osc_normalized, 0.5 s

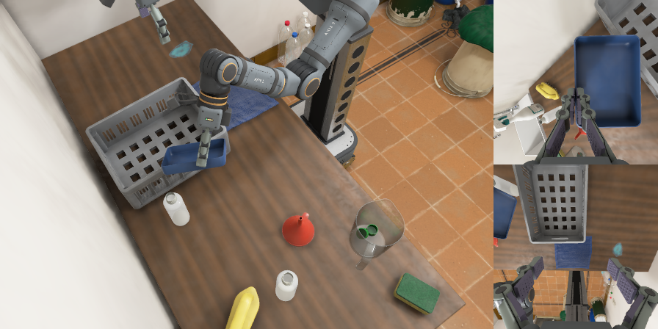R 608 26 388, 0 0 -100, 0 -100 0, 106. L 677 351 258, 49 31 -81, -42 -73 -53, 2. Camera 816 830 1076, -23 -43 -87, -84 54 -4

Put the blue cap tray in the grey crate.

[0.000, 0.000, 0.000, 0.000, 0.000, 0.000, -1.00, 0.272, -0.676, -0.251, -0.500, 0.091, 0.181, 1.00]
